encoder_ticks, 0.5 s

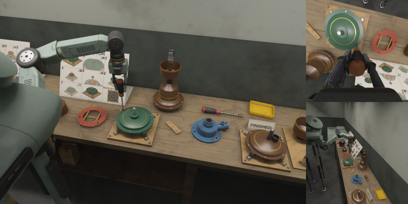R joints -34 114 77 100 64 98 -82, 664 -169 224, 0 0 -100, -21 98 0, 31. Torso joints 595. Base. Camera -224 -529 934, 74 16 -65, 22 -98 1
1660,3343,2922,3187,2779,3159,1110,31,595,0,0,2048

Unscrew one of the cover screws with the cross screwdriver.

1661,3340,2922,3187,2778,3166,433,21,593,0,0,2048
